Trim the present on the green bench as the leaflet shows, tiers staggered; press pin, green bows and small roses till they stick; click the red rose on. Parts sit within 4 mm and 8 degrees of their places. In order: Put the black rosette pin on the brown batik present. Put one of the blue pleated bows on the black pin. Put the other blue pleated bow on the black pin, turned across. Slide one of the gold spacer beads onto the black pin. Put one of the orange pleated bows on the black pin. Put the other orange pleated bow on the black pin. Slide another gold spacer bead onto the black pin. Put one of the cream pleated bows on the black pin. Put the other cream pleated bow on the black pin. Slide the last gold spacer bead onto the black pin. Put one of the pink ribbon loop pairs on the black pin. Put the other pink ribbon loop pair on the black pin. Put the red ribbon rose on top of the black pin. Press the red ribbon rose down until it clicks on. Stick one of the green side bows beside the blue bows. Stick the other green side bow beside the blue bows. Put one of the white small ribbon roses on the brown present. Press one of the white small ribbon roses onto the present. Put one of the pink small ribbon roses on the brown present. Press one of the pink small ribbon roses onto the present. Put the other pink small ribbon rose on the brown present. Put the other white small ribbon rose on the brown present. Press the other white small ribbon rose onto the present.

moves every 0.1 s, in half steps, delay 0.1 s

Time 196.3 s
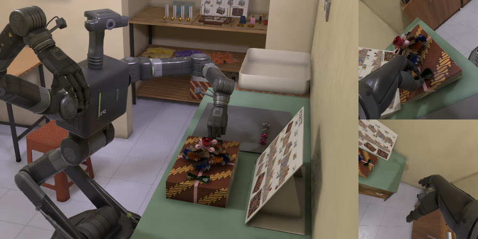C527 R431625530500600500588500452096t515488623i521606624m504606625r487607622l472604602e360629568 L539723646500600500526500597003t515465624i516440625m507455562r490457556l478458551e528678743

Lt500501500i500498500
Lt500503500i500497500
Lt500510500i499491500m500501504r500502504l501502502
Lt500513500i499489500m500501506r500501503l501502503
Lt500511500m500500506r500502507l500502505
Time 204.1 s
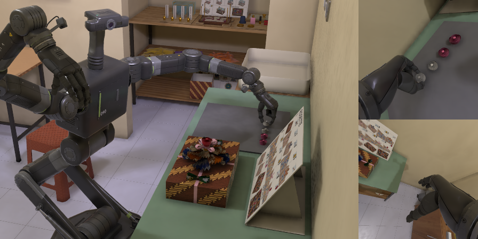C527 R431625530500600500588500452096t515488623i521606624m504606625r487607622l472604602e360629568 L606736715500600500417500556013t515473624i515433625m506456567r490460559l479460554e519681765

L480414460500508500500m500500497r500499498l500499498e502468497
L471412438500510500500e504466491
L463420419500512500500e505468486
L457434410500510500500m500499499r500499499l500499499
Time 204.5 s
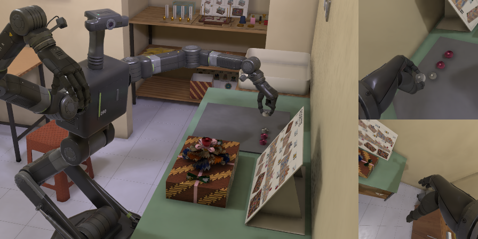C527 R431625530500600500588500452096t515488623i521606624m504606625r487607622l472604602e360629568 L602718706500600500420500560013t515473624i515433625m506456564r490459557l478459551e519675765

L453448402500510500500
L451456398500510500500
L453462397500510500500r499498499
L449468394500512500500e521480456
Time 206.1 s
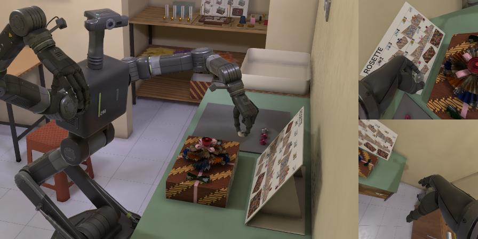C527 R431625530500600500588500452096t515488623i521606624m504606625r487607622l472604602e360629568 L565701625499600501440499580014t515473624i515433625m506455563r490457555l478458551e530663720

L448500393498510499500e485490404
L449504394500510500500
L449506394498510499500
L449512394497510500500
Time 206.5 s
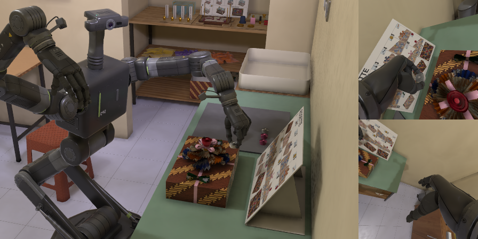C527 R431625530500600500588500452096t515488623i521606624m504606625r487607622l472604602e360629568 L553702601500600501447499585014t515473624i515433625m506455563r490457555l478458551e527661701

L450520397498512499500
L452530401498512499500
L460542420498510499500e459522419
L471554443498508499500
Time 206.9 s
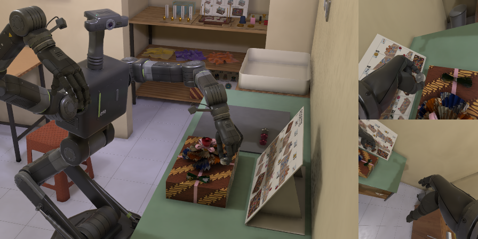C527 R431625530500600500588500452096t515488623i521606624m504606625r487607622l472604602e360629568 L544707580500600500454500589014t515473624i515433625m506455563r490457555l478458551e520665682

L486550472
L494542491
L500522503
hold
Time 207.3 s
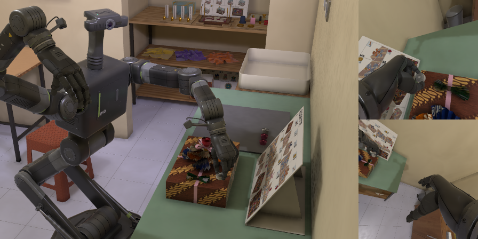C527 R431625530500600500588500452096t515488623i521606624m504606625r487607622l472604602e360629568 L541716574500600500456500590014t515473624i515433625m506455563r490457555l478458551e516670674

hold
L499498502
hold
hold
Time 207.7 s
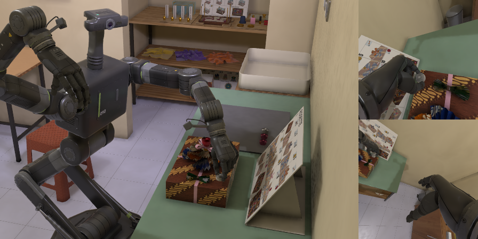C527 R431625530500600500588500452096t515488623i521606624m504606625r487607622l472604602e360629568 L541717575500600500456500590014t515473624i515433625m506455563r490457555l478458551e516671674

L499506504
L500514507
L500520507
L499520504
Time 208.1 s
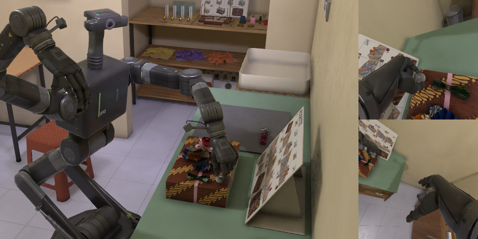C527 R431625530500600500588500452096t515488623i521606624m504606625r487607622l472604602e360629568 L541719575500600500456500590014t515473624i515433625m506455563r490457555l478458551e516672675

L500516503
L500510503
hold
L498500503
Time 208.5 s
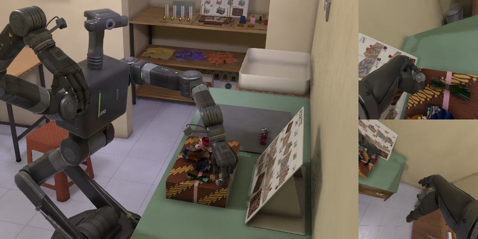C527 R431625530500600500588500452096t515488623i521606624m504606625r487607622l472604602e360629568 L541722575500600500456500590014t515473624i515433625m506455563r490457555l478458551e517674675

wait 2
Lt500494499i501506499
Lt500501500i500501500
Li500499500
Lt500502500i500499500
Lt500502500i500498500
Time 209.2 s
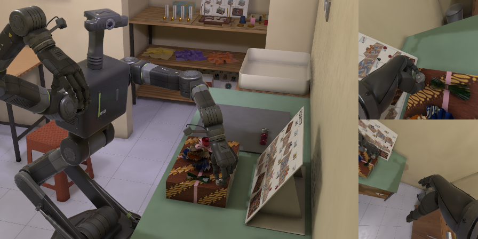C527 R431625530500600500588500452096t515488623i521606624m504606625r487607622l472604602e360629568 L541722575500600500456500590016t514474624i515431625m506455563r490457555l478458551e517674675

Lt500503500i500498500
Lt500505500i500495500m500501504r500502504l500501503
Lm500502507
Li500498500m500502507r500502507l501502506
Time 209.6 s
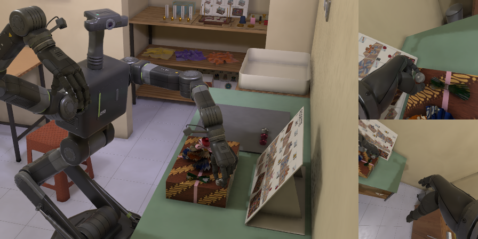C527 R431625530500600500588500452096t515488623i521606624m504606625r487607622l472604602e360629568 L541723575500600500456500590021t514478624i515427625m506456565r490458558l478459552e517674675

Lt501502500m500500506r500500504l501501503
L500490503m500499504r500500504
L500480503m500499503l500500502
L500474500r500500502
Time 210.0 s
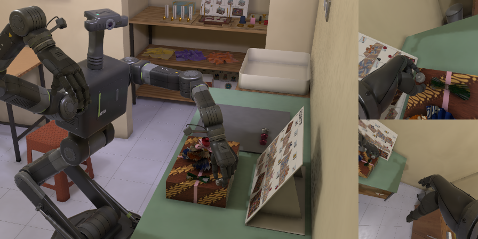C527 R431625530500600500588500452096t515488623i521606624m504606625r487607622l472604602e360629568 L541722575500600500456500590024t515480624i515426625m506457573r490459563l478460556e517674675

L501476496m500500501r500500502
L506482485l501500502
L514490471r500501501
L514498471
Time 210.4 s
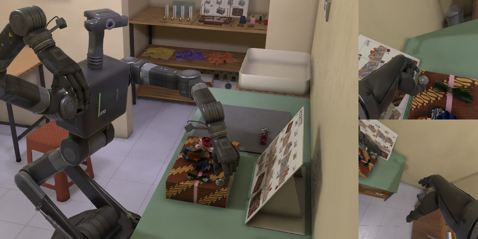C527 R431625530500600500588500452096t515488623i521606624m504606625r487607622l472604602e360629568 L542718573500600500456500590024t515481624i515426625m506457574r490459565l479461559e515672673

L509504482
L504504495500500500500
L502504501
hold
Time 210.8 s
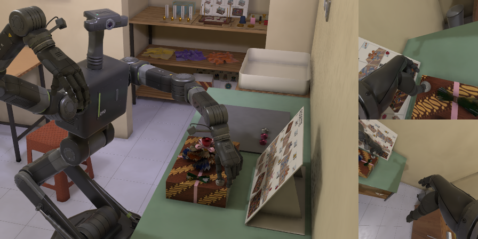C527 R431625530500600500588500452096t515488623i521606624m504606625r487607622l472604602e360629568 L544718569500600500456500590025t515481624i515426625m506457574r490460566l479460559e509673665

Lt499499500
hold
L500504503t499498500
hold
hold
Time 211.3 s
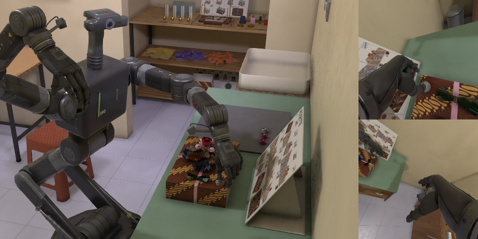C527 R431625530500600500588500452096t515488623i521606624m504606625r487607622l472604602e360629568 L544719569499600500456499590025t515481624i515426625m506457574r490460566l479460559e508673665

L502496504
L502486504
L506470509
L507456520
L518454546t500501500e538470546
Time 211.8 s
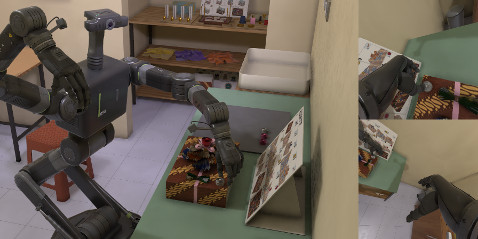C527 R431625530500600500588500452096t515488623i521606624m504606625r487607622l472604602e360629568 L545715570500600500456499590023t515480624i515426626m506457574r490460566l479460559e509672665

L529458572500498500500
L544466598500496500500
L552472614500494500500
L554482624
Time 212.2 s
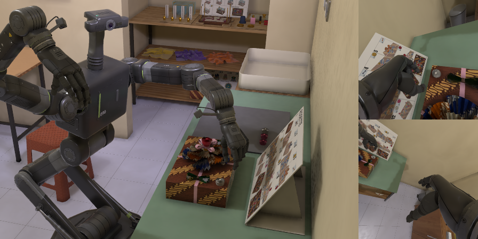C527 R431625530500600500588500452096t515488623i521606624m504606625r487607622l472604602e360629568 L551708584500600500454500589024t514480624i515426626m506457574r490460566l479460559e519667679

L554486624499496502500e543494613
L554492624500496503500e531496611
L556494622502494501500
L554500624
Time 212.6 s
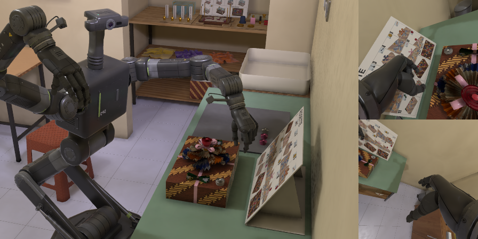C527 R431625530500600500588500452096t515488623i521606624m504606625r487607622l472604602e360629568 L563706608500600500451500587024t514481624i515426626m506457574r490460566l479460559e528666702

L556500622500496500500
L556502622500496500500e505506594
L554504621500496500500
L554506624502494501500
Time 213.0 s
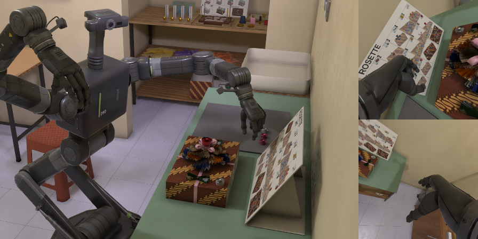C527 R431625530500600500588500452096t515488623i521606624m504606625r487607622l472604602e360629568 L574706632500600500449500586024t514481624i515426626m506457574r490460566l479460559e531668722

L554510624
L554514624500496500500
L556518622500496500500e485514569
L554522621500494500500e485514564
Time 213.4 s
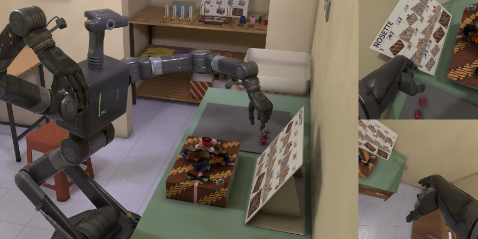C527 R431625530500600500588500452096t515488623i521606624m504606625r487607622l472604602e360629568 L585709656500600500446500584024t514481624i515426626m506457574r490460566l479460559e529671739

L554528618500494500500e485516554
L550542613500494500500e485524546
L546552605e487524538
L536568582500496500500e490528527
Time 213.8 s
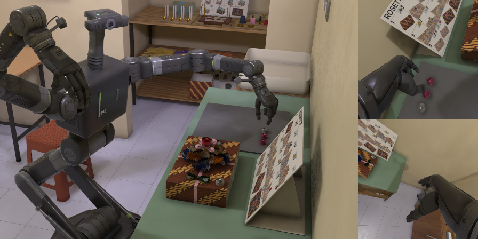C527 R431625530500600500588500452096t515488623i521606624m504606625r487607622l472604602e360629568 L596716679500600500443500582024t514481624i515426625m506457574r490460566l479460559e526675750

L523570555500496500500
L511562528
L503546512
L500522503
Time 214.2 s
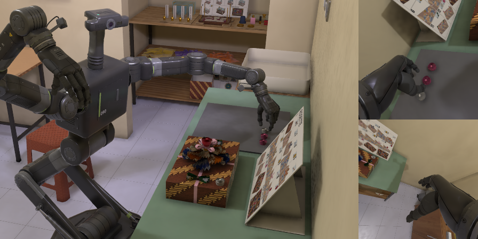C527 R431625530500600500588500452096t515488623i521606624m504606625r487607622l472604602e360629568 L600729689500600500441500581024t514481624i515426626m506457574r490460566l479460559e525680754

L498506499
hold
hold
L499498502
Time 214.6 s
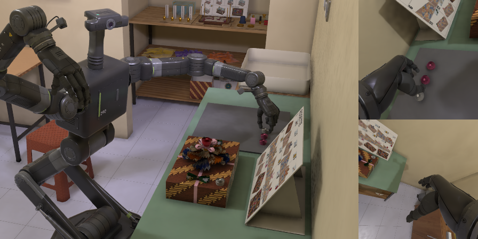C527 R431625530500600500588500452096t515488623i521606624m504606625r487607622l472604602e360629568 L600731688500600500441500581024t514481624i515426626m506457574r490460566l479460559e525681754

L498504503
L498516503
L498526503
L499532502
L499528502
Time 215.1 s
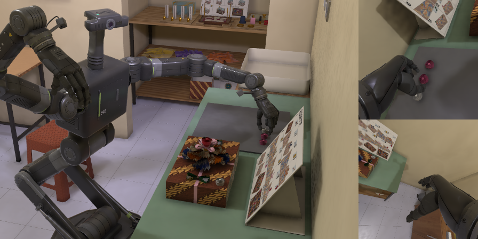C527 R431625530500600500588500452096t515488623i521606624m504606625r487607622l472604602e360629568 L600734689500600500441500581024t514481624i515426626m506457574r490460566l479460559e524683754

L499522502
L499510502
hold
hold
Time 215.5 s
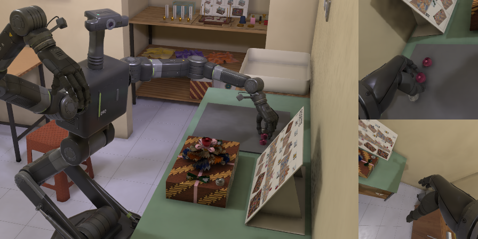C527 R431625530500600500588500452096t515488623i521606624m504606625r487607622l472604602e360629568 L600739689500600500441500581024t514481624i515426626m506457574r490460566l479460559e524685754

hold
Lt501495500i500506500
Lt500490500i500511500
Lt501496499i501505499
Lt500500501i500502500
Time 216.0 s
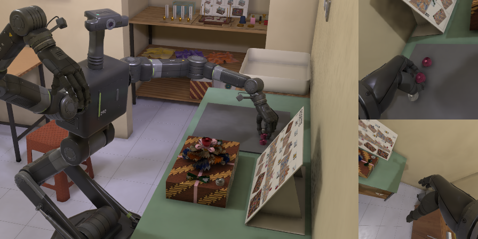C527 R431625530500600500588500452096t515488623i521606624m504606625r487607622l472604602e360629568 L600739689500600500441500581015t515475624i515432626m506457574r490460566l479460559e524685754

Lt500497499i500505499
Lt501491498i501510498m500500498r500500498l500500498
Lt501487496i502514496m500500497r500500497
Lt501488497m500500497l501500497
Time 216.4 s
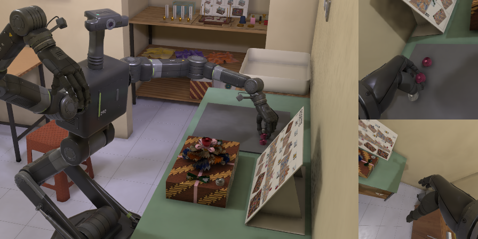C527 R431625530500600500588500452096t515488623i521606624m504606625r487607622l472604602e360629568 L600739689500600500441500581014t515475624i515434625m506457573r490460565l479460558e524685754

Lm500500497r500500497
Lm500500497r500500497l501499498
L499488502m500500497l500500498
L500474500m500500497r500500497l500500498
L497452498
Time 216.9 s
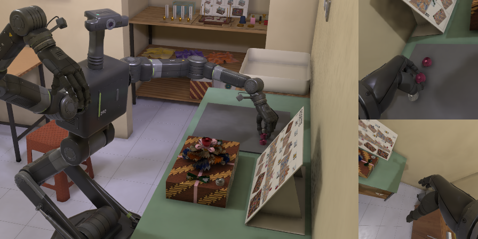C527 R431625530500600500588500452096t515488623i521606624m504606625r487607622l472604602e360629568 L600739689500600500441500581014t515474624i516434625m506457569r490460561l479460555e524685754

L494430495m500500497r500499497l500499498
L487410488e499460504
L476398475e502454501
L463398462m500499498r500499498l500499498
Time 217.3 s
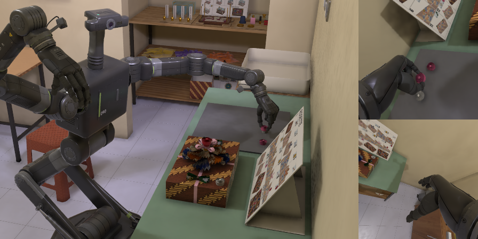C527 R431625530500600500588500452096t515488623i521606624m504606625r487607622l472604602e360629568 L599727688500600500441500581014t515474624i516434625m507456565r490459558l478459553e524680755

L450406450
L441414438
L436428429m500499499r500498499
L429440424e506468479
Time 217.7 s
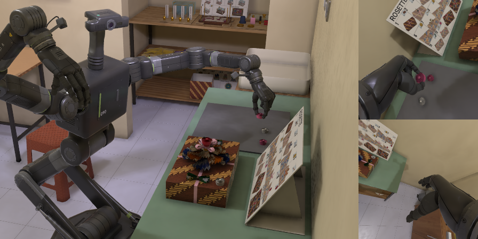C527 R431625530500600500588500452096t515488623i521606624m504606625r487607622l472604602e360629568 L590708678500600500441500581014t515474624i516434625m507455563r490458556l478458551e524672754

L425450421e506468475
L423456417e507472470
L423466417e511474458
L419472414
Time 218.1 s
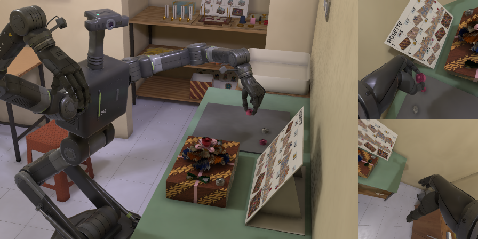C527 R431625530500600500588500452096t515488623i521606624m504606625r487607622l472604602e360629568 L576697663500600500441500581015t515474624i516434625m507455562r490457555l478458551e526666750

L419476414
L419482414
L418482413e509472439
L419486414
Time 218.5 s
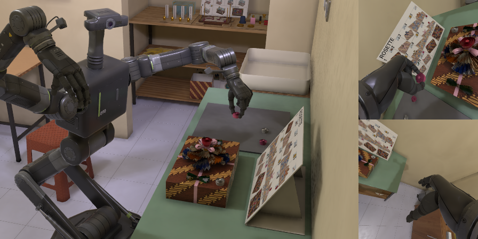C527 R431625530500600500588500452096t515488623i521606624m504606625r487607622l472604602e360629568 L560693645500600500441500581015t515474624i516434625m507455562r490457555l478458551e528662740

L418490413
L418494413
L418496416
L418498416e492476414
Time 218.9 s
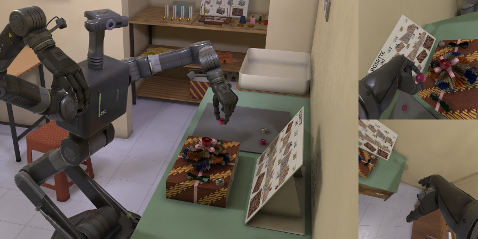C527 R431625530500600500588500452096t515488623i521606624m504606625r487607622l472604602e360629568 L544691627500600500441500581015t515474624i516434625m507455562r490457555l478458551e529657725

L419500414e487478410
L421506415e483482410
L419512414e479492404
L420518417e473494402
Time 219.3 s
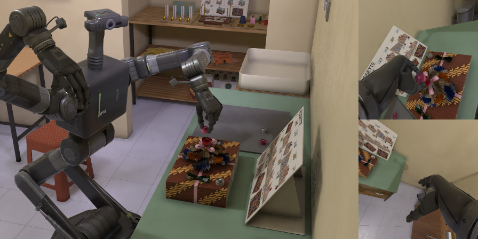C527 R431625530500600500588500452096t515488623i521606624m504606625r487607622l472604602e360629568 L527692610500600500441500581015t515474624i516434625m507455562r490457555l478458551e527654708

L421528418e471504408
L423542422e467508410
L431558428
L447570445
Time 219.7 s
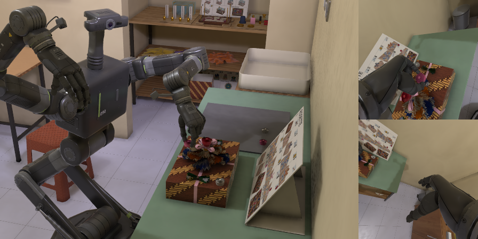C527 R431625530500600500588500452096t515488623i521606624m504606625r487607622l472604602e360628568 L512697593500600501441499581015t515474624i516434625m507455562r490457555l478458551e521654689

L462578464
L480568483
L492556497
L499534502
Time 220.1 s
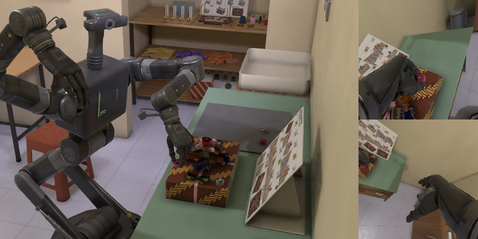C527 R431625530500600500588500452096t515488623i521606624m504606625r487607622l472604602e360628568 L504712584500600501441499581015t515474624i516434625m507455562r490457555l478458551e518661679

L499516502
L499502502
hold
hold
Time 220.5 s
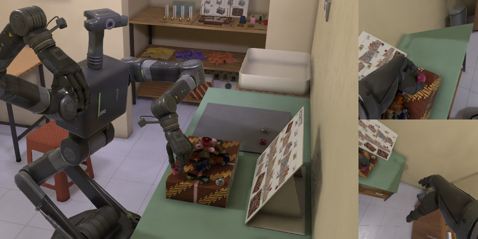C527 R431625530500600500588500452096t515488623i521606624m504606625r487607622l472604602e360628568 L503717584500600500441500581015t515474624i516434625m507455562r490457555l478458551e518664679

hold
hold
L499496504
hold
L499496504
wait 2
L500508503e498498496
L502516504
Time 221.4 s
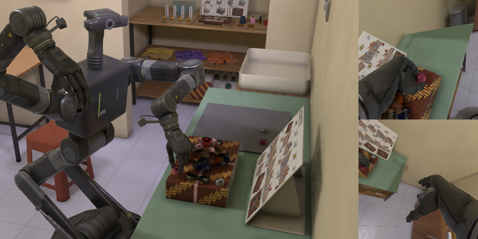C527 R431625530500600500588500452096t515488623i521606624m504606625r487607622l472604602e360628568 L503717584500600500441500581015t515474624i516434625m507455562r490457555l478458551e518663679

L499522504
L499522504
L499518502
L499510502
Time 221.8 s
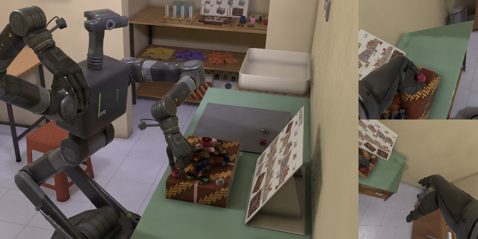C527 R431625530500600500588500452096t515488623i521606624m504606625r487607622l472604602e360629568 L504721585500600500441500581015t515474624i516434625m507455562r490457555l478458551e518665679

L500504503
hold
hold
hold
